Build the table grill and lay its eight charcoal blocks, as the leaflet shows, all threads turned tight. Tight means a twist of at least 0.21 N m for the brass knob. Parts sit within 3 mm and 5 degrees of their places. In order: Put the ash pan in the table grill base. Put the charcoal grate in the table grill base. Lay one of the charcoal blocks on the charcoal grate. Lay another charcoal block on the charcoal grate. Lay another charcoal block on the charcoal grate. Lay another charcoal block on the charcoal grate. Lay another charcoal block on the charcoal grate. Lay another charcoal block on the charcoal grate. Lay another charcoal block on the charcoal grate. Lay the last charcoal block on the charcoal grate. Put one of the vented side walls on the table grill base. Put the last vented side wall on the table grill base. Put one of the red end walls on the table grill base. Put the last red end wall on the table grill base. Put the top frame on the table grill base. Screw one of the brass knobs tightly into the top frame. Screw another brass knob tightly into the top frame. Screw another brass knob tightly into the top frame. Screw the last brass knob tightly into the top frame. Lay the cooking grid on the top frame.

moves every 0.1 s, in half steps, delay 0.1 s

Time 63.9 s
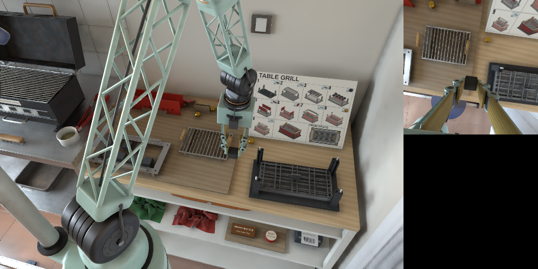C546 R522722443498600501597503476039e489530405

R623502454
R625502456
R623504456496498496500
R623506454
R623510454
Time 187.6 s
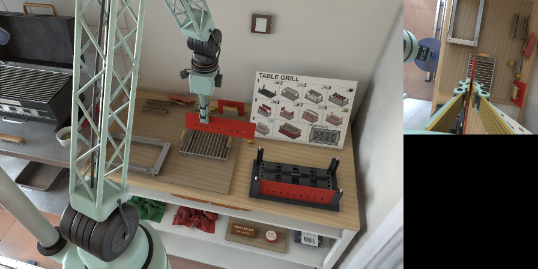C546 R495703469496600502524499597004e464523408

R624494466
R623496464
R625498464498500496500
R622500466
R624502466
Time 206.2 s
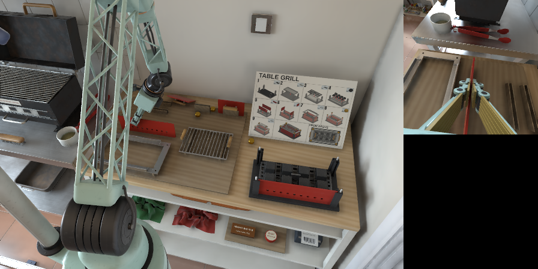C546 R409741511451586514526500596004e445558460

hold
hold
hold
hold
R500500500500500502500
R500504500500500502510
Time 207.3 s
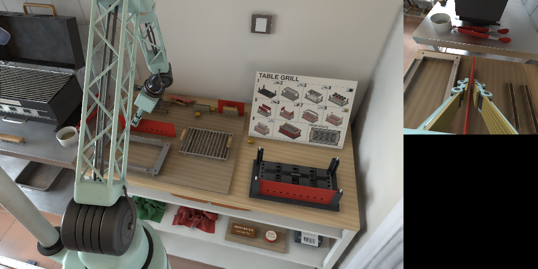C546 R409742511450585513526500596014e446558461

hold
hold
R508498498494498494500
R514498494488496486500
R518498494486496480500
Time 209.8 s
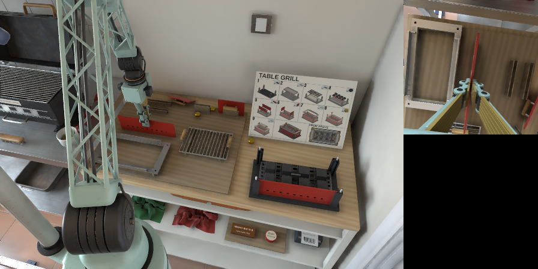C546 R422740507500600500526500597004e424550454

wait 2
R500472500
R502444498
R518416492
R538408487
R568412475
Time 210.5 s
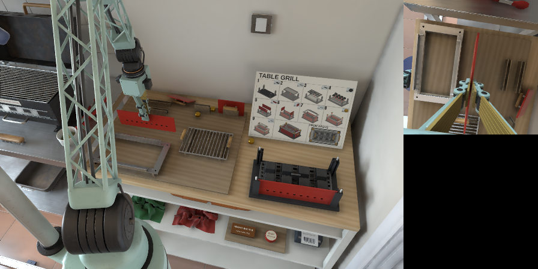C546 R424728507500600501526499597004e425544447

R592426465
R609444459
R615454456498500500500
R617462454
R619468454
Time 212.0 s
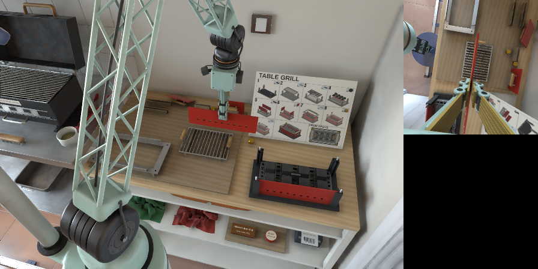C546 R514702472496600501524500597004e473526410

R625498454
R623500454
R623500452
R623502452
R625506454500500496500
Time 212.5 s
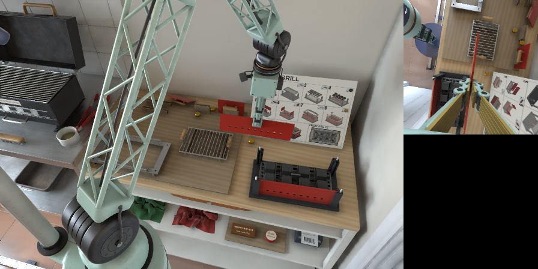C546 R546702460496600501523500597004e490530403

R623510454
R619514456
R611516458498500496500
R593520463
R572526471
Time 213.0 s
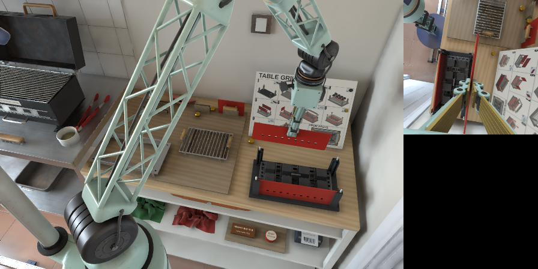C546 R577705448495600501523500597004e509538399

R544530485
R522532492
R506526498
R502518500
R500510502
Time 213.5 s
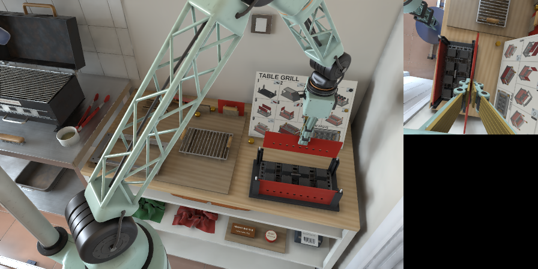C546 R585712445497600501523500597004e518544399

hold
hold
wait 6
R498500500500498500500
R498502500
R498506500
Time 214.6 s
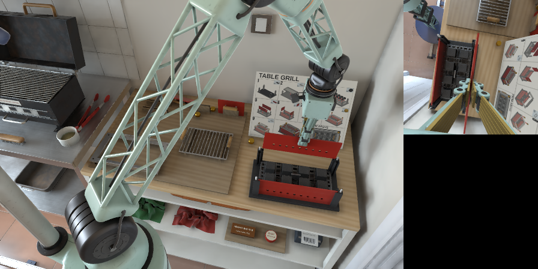C546 R585714445497600501522500598004e518544400

R500508500
R500508500
R500506500
R500504500
R502504500
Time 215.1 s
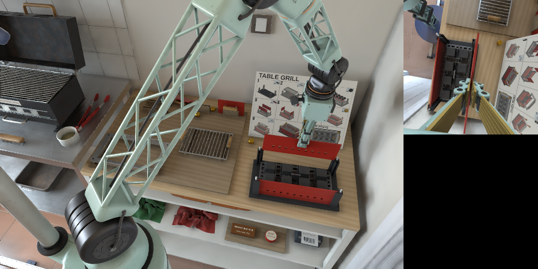C546 R585716445497600500522500598004e519546400

R504502498
R504502498
R504502500
R502504500
R502506500
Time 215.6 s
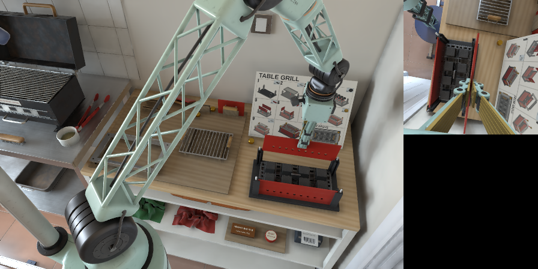C546 R585717445496600501522500598004e520546400

R502506500500500496500
R500506500
R500504500498500496500
R500504500
hold
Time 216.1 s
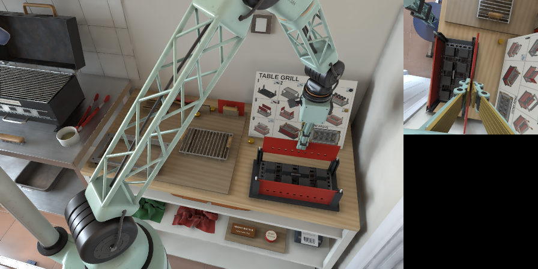C546 R585719445499600500522500598004e520546401

hold
hold
hold
R500518498
R500534498500500498500
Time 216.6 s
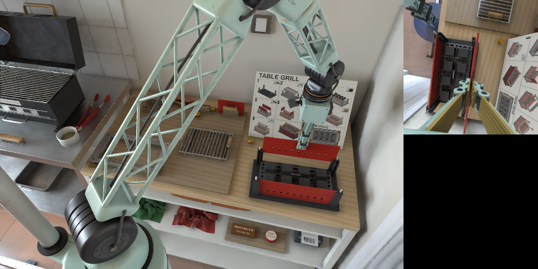C546 R585719445499600500522500597004e520547402

R500546500
R502544500
R502546500
R502546500
R500536500
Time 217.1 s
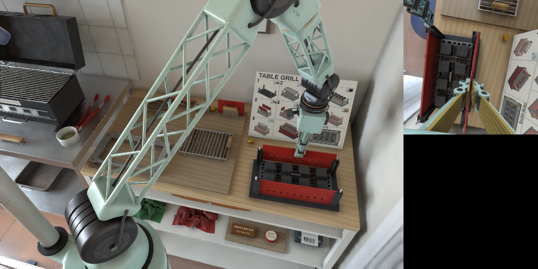C546 R584732445500600500522501597004e525553405

R502530500
R502522498
R502514500
R500504500
hold
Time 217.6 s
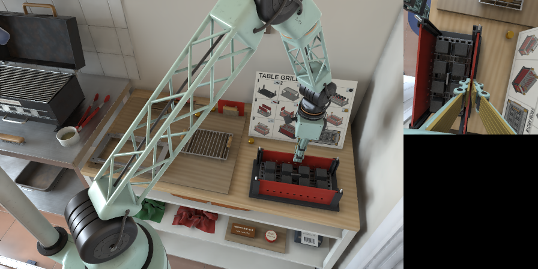C546 R584738445499600500522500597004e528557408

hold
R500498500
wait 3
R500500500500500500516
hold
hold
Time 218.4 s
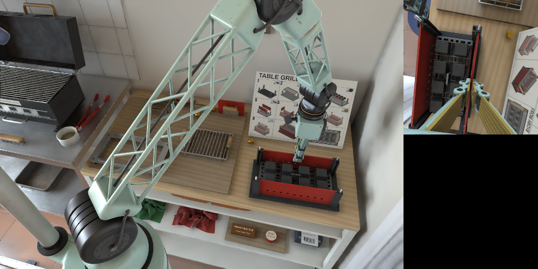C546 R584738445499600500522500597004e528557408

R500500500
hold
hold
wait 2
R500476500
R500452500500500498500
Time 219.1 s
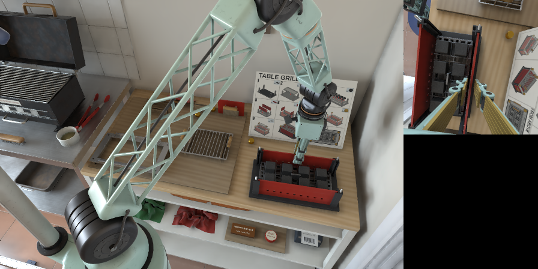C546 R585738445499600500522500597022e529557408

R492436506
R482440516500500500504
R459448541
R437454563
R423466581
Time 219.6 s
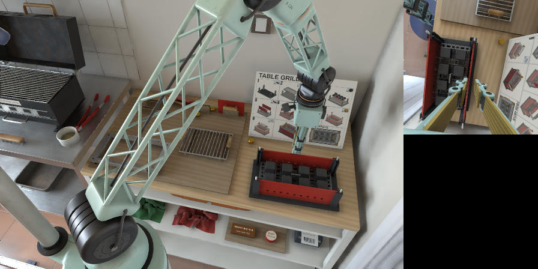C546 R580724449500600501522499597025e519548406

R417476587498502502500
R415484591500502502500
R417488593
R417490593502502502500
R419496597
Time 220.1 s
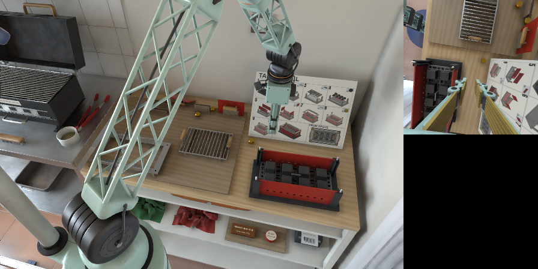C546 R558717472501600499524501597026e503544417

R419500597
R423504599502502504500
R427506601
R429510603504502502500
R433514607
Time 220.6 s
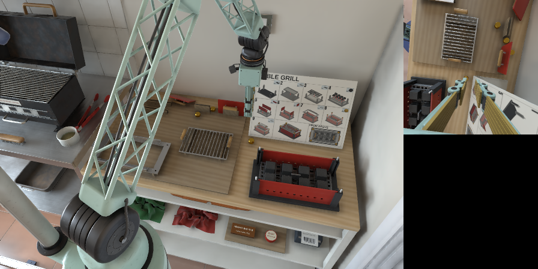C546 R537717498501600498525501597026e491547432

R438518609
R453522607
R465526600504502502500
R485528586
R499526566
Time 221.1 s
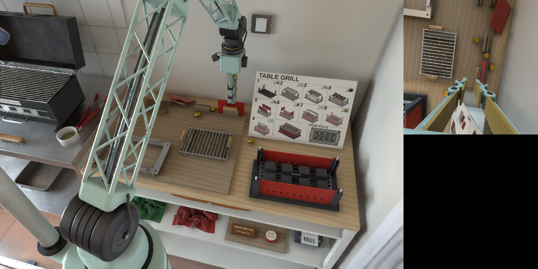C546 R523722525501600498527502596026e483558449

R507526542
R508526520
R506524508
R504518500
hold
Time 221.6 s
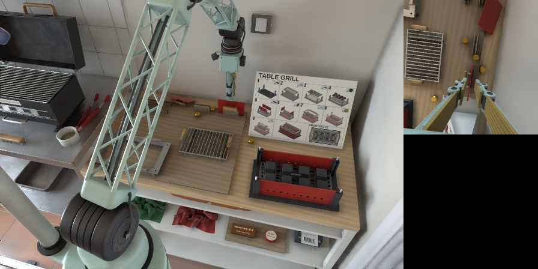C546 R523728536500600499527501596026e484566456

hold
R500500500
hold
hold
hold
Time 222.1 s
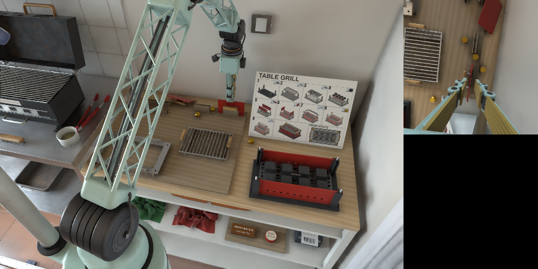C546 R523730535500600500527500596026e484566456

R502514496
R502528494
R502532496
R500524498
R500516498
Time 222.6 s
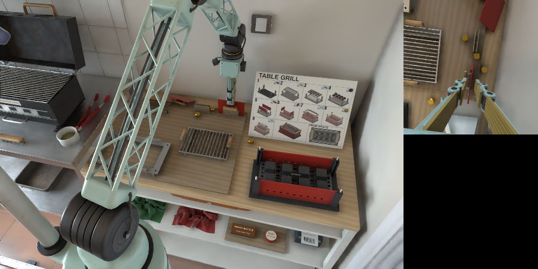C546 R523734535500600500527500596026e486569457

R500514500
hold
hold
R500500500500500500474
hold
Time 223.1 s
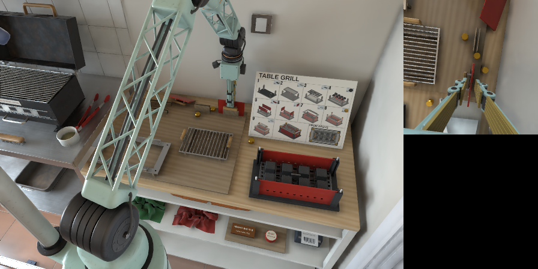C546 R523737535500600500527500596026e486570458

hold
hold
hold
hold
hold
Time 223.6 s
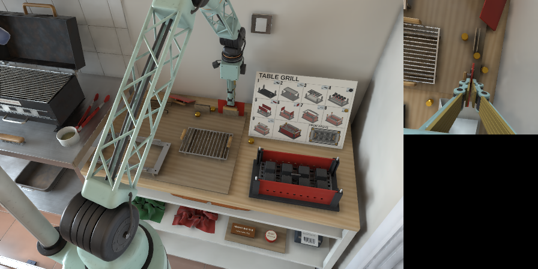C546 R524737535500600500527500596004e486570458

hold
R500474498
R500444498
R500410490500502500500
R504398476500506500500
R509398446498520502500
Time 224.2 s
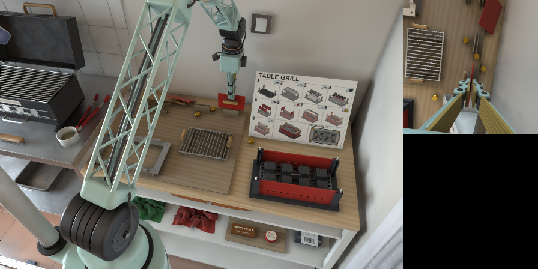C546 R524724533501600501528499596004e484564454

R515410418498534504500
R519430396498546504500
R522442384498552504500
R524458380498556504500
R524466378498558504500
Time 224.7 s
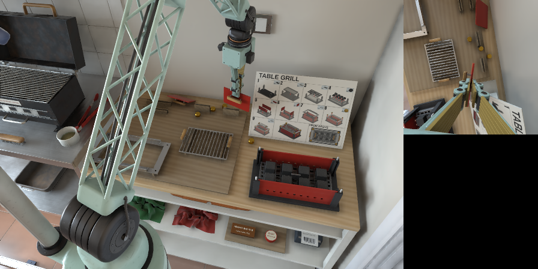C546 R528704509500600503561498580004e482544433

R524474374496560504500
R524480374496560502500
R524486374496560502500
R524490374498558502500
R526496370498558502500
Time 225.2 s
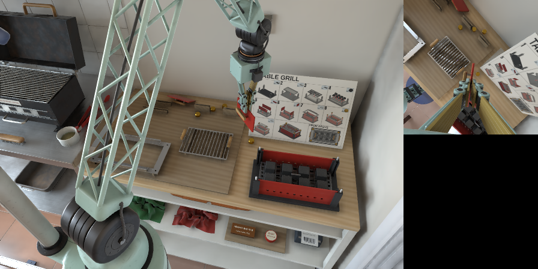C546 R534699476499600505593499536004e483530410

R524502372498558502500
R524508376496556502500
R522514380496552502500
R519524398496540500500
R515530418496528500500
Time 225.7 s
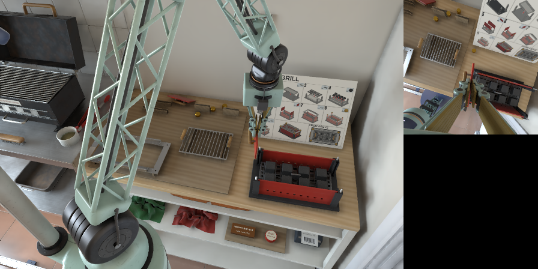C546 R541701444500600508599501487004e485523391

R509536450494514500500
R504536476
R502532494
R500520500
R500508500
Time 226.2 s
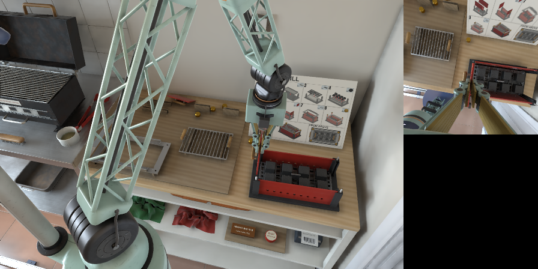C546 R542709434501600506598500478004e491525390

R500502500
R500500500
hold
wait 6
R500502500502502500500
R502506500
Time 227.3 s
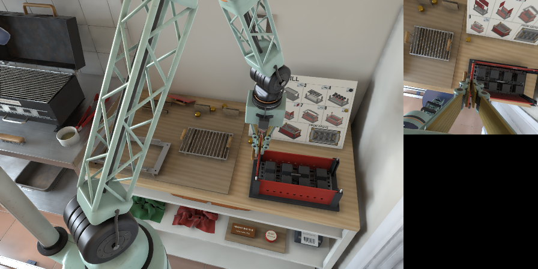C546 R542710435501600506598500478004e492526391

R502510500
R500510500
R500508500
R500506498
R500506498
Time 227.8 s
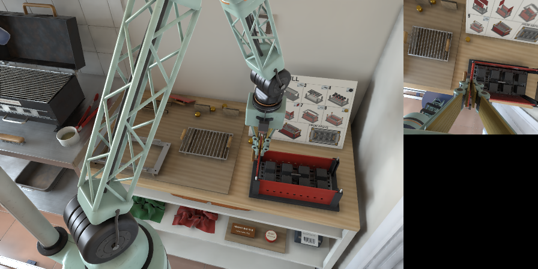C546 R543713435501600506597500477004e494527392

R498504496
R498502496
R500502496
R500504500498500500500
R500506502
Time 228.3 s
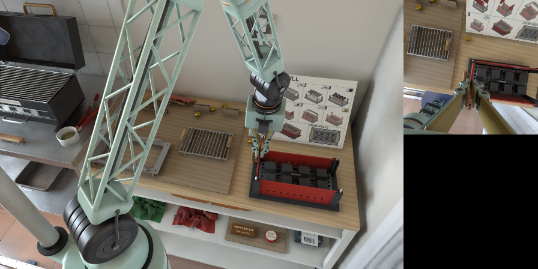C546 R543714434501600507597500477004e494527392

R500506502496500502500
R502504504494500502500
R502506506494500502500
R500506506494500500500
R500504502
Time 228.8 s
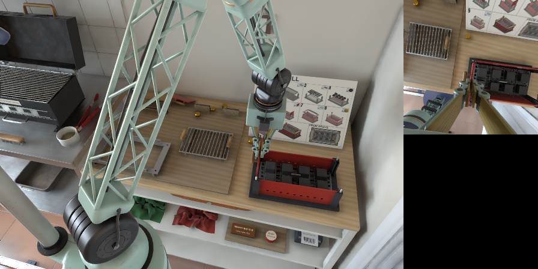C546 R543716435499600502597501477004e496529395

hold
hold
hold
R500516500
R500534502
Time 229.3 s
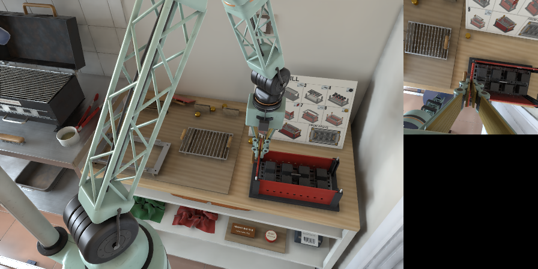C546 R543716435500600501597500477004e496530397

R500548502
R500546500
R500544500500500500500
R500544500
R502538502
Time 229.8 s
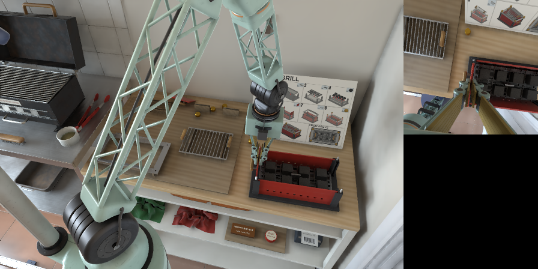C546 R543729435499600500597501477004e504536403

R500530500
R500520500
R500514500
R500506500
hold
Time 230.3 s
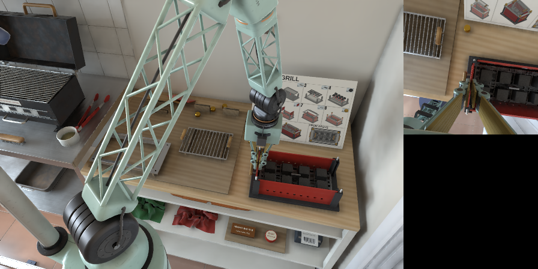C546 R543735436499600500597501477004e508541407

R500502500
hold
R500500500
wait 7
R500498500500500500516
R500500500
hold
hold
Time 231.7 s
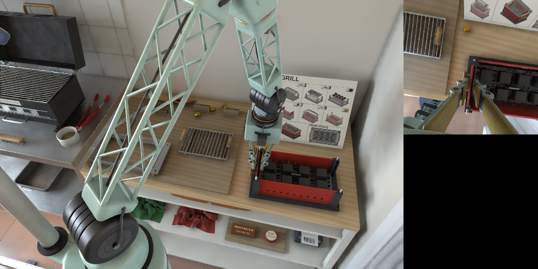C546 R543735436499600500597501477022e508541407

hold
hold
R500480500
R498462502
R488456516502498498500
R477464538502498496540
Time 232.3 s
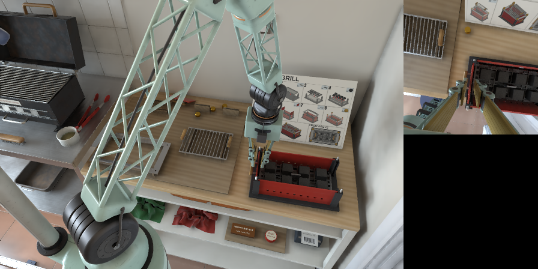C546 R542730436500600500597500477022e506539405

R457470565502498498540
R443474589502498498540
R433482603502500498540
R428488609502502500540
R426492609504502500540
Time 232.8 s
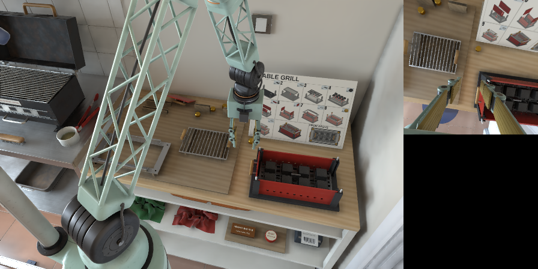C546 R529723457503600501598497478070e491534411

R428494609504502502540
R426496609504504502540
R428500611506506502540
R426502611508506502528
R426502609508506502500
